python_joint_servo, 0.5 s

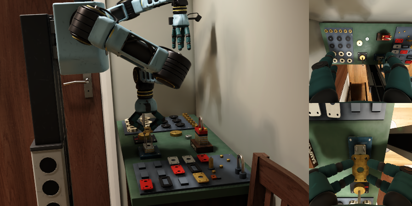R joints 60 15 -104 114 55 -83 -76, 254 17 889, 0 0 -100, -100 0 0, 24, tips 19 -20 109, 19 20 109, -19 20 109, -19 -20 109. L joints 110 54 -94 108 -75 98 -36, 441 216 1193, 0 0 -100, 0 -100 0, 112, tips 19 66 131, 19 -66 131, -19 -66 131, -19 66 131. Torso joints 813. Base. Camera 99 -1387 1305, 13 97 -21, 99 -14 -5
right.servo_j([1.053, 0.265, -1.813, 1.988, 0.952, -1.457, -1.323])
right.gripper.move(0.024)
right.move_thumb(0.019, -0.020, 0.109)
right.move_index(0.019, 0.020, 0.109)
right.move_middle(-0.019, 0.020, 0.109)
right.move_ring(-0.019, -0.020, 0.109)
left.servo_j([1.928, 0.951, -1.639, 1.886, -1.304, 1.716, -0.623])
left.gripper.move(0.112)
left.move_thumb(0.019, 0.066, 0.131)
left.move_index(0.019, -0.066, 0.131)
left.move_middle(-0.019, -0.066, 0.131)
left.move_ring(-0.019, 0.066, 0.131)
torso.move(0.813)
base.move(0.000, 0.000, 0.000)

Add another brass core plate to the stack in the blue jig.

right.servo_j([1.014, 0.276, -1.858, 1.931, 0.898, -1.393, -1.348])
right.gripper.move(0.009)
right.move_thumb(0.019, -0.014, 0.106)
right.move_index(0.019, 0.011, 0.104)
right.move_middle(-0.019, 0.011, 0.104)
right.move_ring(-0.019, -0.012, 0.104)
